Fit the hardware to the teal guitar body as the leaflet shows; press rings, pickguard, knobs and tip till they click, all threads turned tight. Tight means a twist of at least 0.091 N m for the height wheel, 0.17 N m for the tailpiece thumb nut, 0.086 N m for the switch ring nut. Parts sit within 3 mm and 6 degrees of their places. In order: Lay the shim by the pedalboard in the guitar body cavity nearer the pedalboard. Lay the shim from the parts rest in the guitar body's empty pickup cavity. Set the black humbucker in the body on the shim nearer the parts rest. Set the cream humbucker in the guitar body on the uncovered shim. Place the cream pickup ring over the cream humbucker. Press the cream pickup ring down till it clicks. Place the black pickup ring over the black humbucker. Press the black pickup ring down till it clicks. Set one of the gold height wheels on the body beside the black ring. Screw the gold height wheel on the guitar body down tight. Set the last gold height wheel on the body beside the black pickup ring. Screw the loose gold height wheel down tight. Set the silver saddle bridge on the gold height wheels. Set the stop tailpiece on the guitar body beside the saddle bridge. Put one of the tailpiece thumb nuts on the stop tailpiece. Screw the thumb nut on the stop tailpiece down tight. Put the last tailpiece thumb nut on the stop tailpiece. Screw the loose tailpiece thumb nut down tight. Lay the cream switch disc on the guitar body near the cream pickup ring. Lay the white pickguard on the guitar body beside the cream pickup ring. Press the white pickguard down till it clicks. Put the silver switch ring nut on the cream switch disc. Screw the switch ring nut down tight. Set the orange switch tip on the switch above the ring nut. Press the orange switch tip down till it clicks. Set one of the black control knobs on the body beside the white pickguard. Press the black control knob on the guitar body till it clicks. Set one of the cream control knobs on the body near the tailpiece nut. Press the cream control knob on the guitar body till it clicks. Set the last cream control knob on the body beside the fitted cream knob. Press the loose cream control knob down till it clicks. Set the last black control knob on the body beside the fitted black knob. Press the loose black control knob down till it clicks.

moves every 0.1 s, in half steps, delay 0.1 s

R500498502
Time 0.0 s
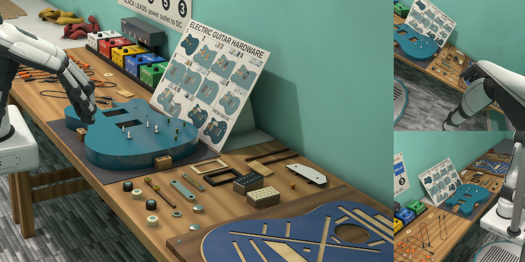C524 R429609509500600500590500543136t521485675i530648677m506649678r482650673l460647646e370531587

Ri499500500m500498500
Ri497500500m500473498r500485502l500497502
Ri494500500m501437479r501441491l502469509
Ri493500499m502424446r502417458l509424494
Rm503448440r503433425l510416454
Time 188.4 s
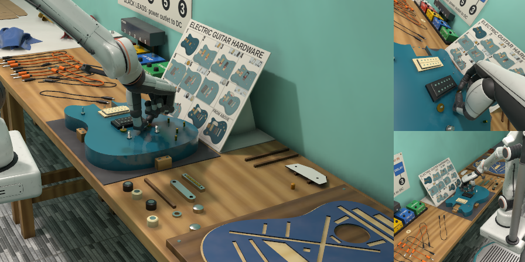C524 R468668635505599509547489588000t523551655i526583658m509561593r486558583l470558575e370549604

R500500500500512500500m500502498r500502498
R500500500500522500500
R500500500500530498500m500502498r500502498l500501499
R498500500500534498500
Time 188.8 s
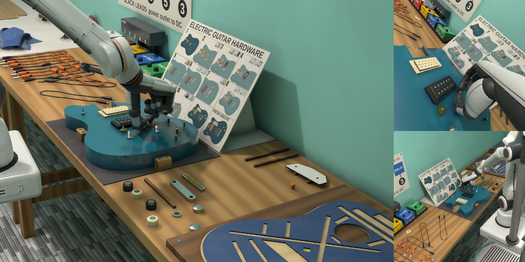C524 R468668635506599509557490581001t523551655i526583658m509563590r486560580l469559573e364549605

R498500500500534500500
R500500500500534500500
R500500500498534500500
R498498502498530498500
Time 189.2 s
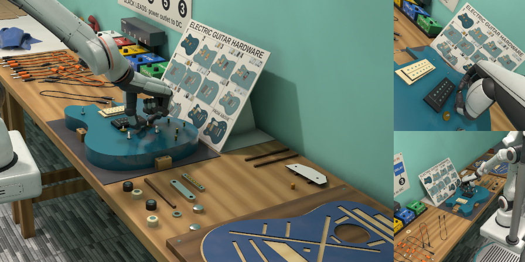C524 R468668635507599507576490564001t522551654i526582658m509564589r486560579l469560572e356550605

R498498502500524498500
hold
R500498500500504500500t509524486i505475484r499501500
hold
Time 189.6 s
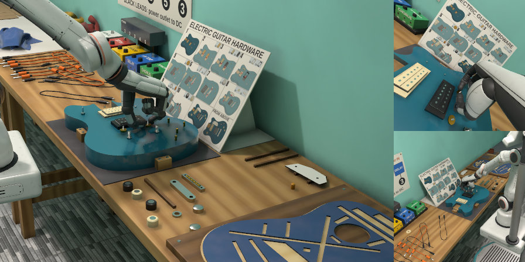C524 R468668635509599506584490553001t520551654i526582658m509564589r486560579l469560572e353550604

hold
Rt506517491i503483490
Rt501504498i501496498
Rt499499500i500501500
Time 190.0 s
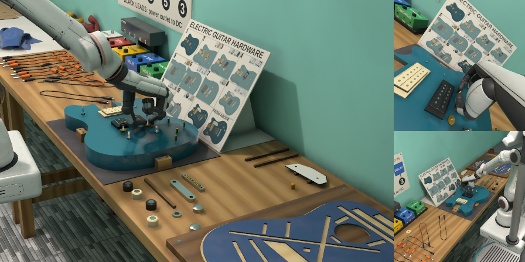C524 R468668635509599505584490553001t522551655i525582658m509564589r485561580l469560572e353550604

Rt499498500i500502500
Rt499497500i500503500
Rt501496500i500505500m500499504r500499502l500499502
Rt502498500i500503499m500499508r500500505l501496504
Rt503499500m500499508r500498505l500498506
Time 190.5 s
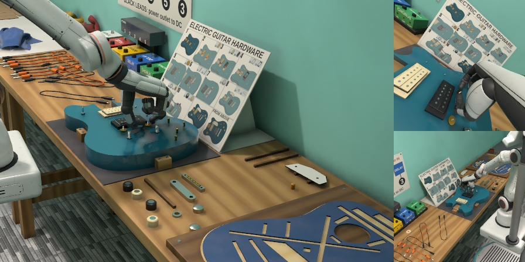C524 R468668635509599506584490553006t521547655i525587658m509563591r486560581l468559573e352550604

Rm500500509r501495506l502497506
Rm500499508r500497506l501499508
Rm500498505r500498505
Rm500500503l501500503
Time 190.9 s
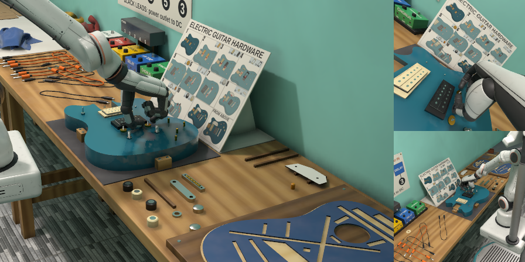C524 R468668635509599506584490553006t524547655i525587657m509562603r486556589l469555582e352550604

Ri500499500r500500503l501500501
hold
Rr500501502
R498500498l500500501
Rr500501501
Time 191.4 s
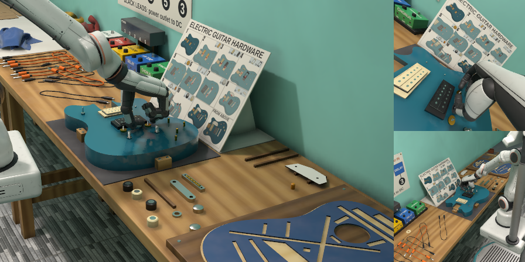C524 R468668635509599505584490553006t524547655i525587657m509562605r486557593l470555584e352550604

R500500498
hold
hold
R498500500500494500500
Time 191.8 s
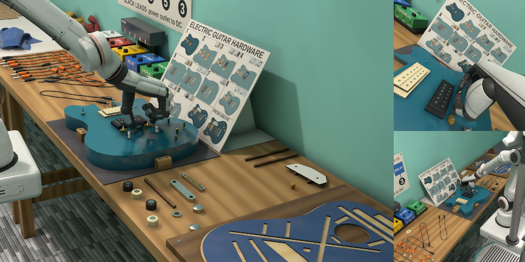C524 R468668634509599506584490553006t524547655i525587657m509562605r486557594l470555585e352550604

R498500500500484500500
R500500498500466500500
R502500498500450500500
R502500498500442500500
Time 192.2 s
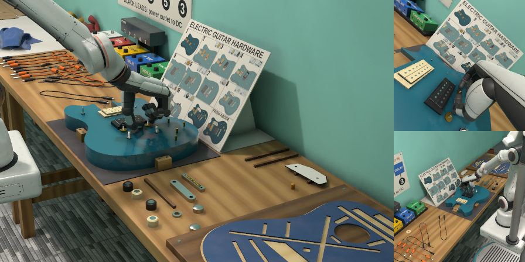C524 R468668635508599507570490571006t524547655i525586657m509562605r486557594l470555585e359549605

R500500498500440500500
R500500498502452502500
R500500498502470502500
R500500500502484502500
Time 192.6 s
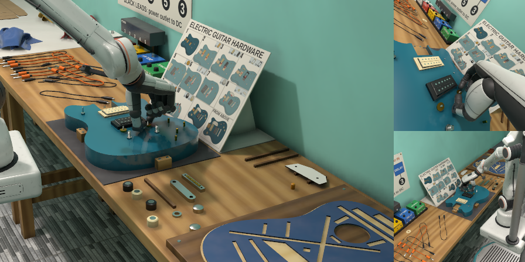C524 R468668635505599509541489591006t524547655i525586657m509562605r486557594l470555585e372550604

hold
hold
hold
Rt501503500i500497500
Rt500505500i500495500
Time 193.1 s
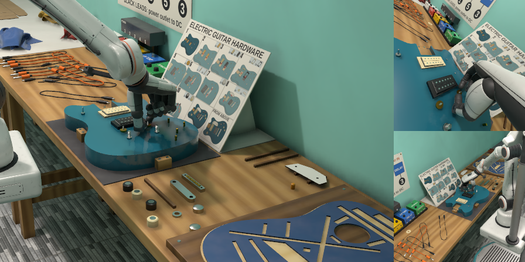C524 R468668635504599510539489591005t524547655i525586657m509562605r486557594l470555585e373550604

Ri500495500
Rt500504500i501494500
Rt500503500i500499499
Rt502507496i502490494m500500499r500500498l501501498
Rt503516491i504482489m500499495r500500496l501501496
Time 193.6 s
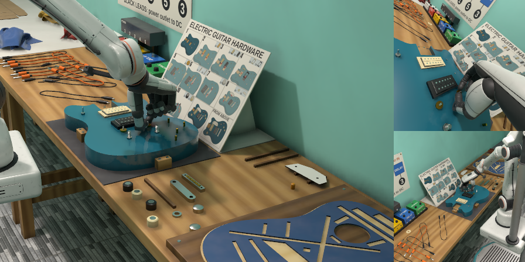C524 R468668635504599510539489591000t524551655i525583658m509562605r486557593l470555585e373550604

Rt504523486i506474484r500500496
Ri504475484m500500495r500500496l501501496
Rt503525485i503474483m500500495r500500496l501501496
Rr500500496
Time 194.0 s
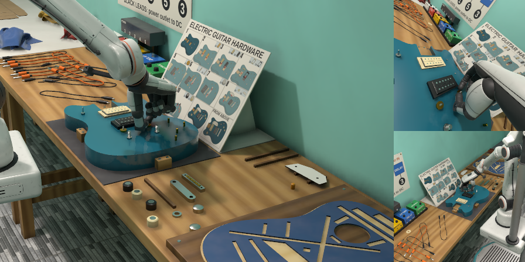C524 R468668635504599510539489591000t523551655i525583658m509562598r486557588l470557579e373550604

Rm500500496r500501496l500501497
Rt505525486m500500496r500501496l500501497
hold
R498500498498506500500m500501496r499501497l500501497
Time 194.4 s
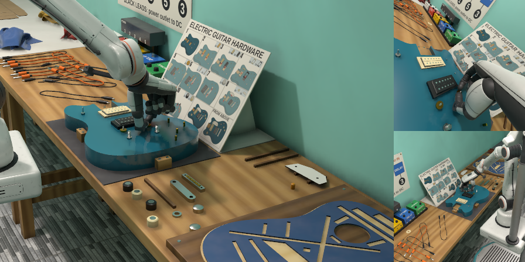C524 R468668635504599510539489591000t524551655i526583658m509562593r486558583l470558575e373550604

R498500498498514500500
R498500498500524500500m500502498r499502498l500501498
R500500498500532498500
R498500498500538498500
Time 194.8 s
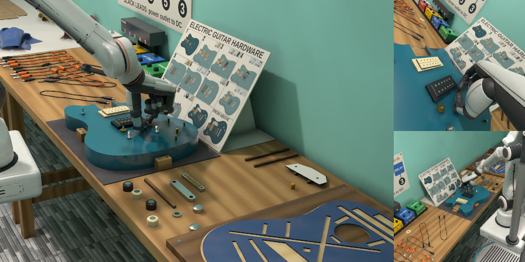C524 R468668635505599509553490584000t523551655i527583658m509564590r486560580l469559573e367549605

R500500498500540500500m500500499r500502499
R500500498500532500500
R501498496500522498500
R503498496500516498500
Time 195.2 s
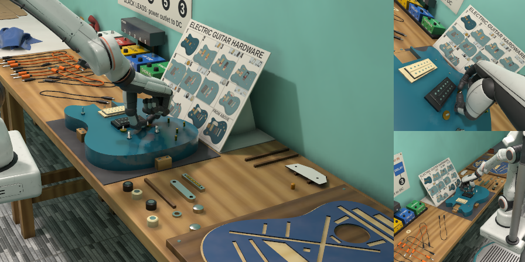C524 R468668635507599507571490570000t520552655i527583658m509564589r486561580l469559573e359549605

R503498496500514500500t510525485
R503498496500514500500
R503498494500514498500
R503498494500514498500
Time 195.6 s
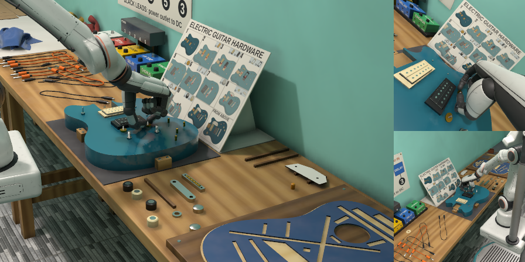C524 R468668635508599507577490563000t519552655i527582658m509564589r486561580l469559573e356550605

R500500498500496500500
Rt512526485i504474483
hold
hold
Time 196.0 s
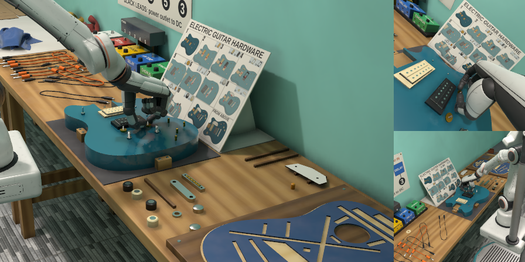C524 R468668635508599507575490565000t519551655i526583658m509564589r486561580l469559573e356550605

hold
R500500498500500500500
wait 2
Rt513526484
R500500500500500500500
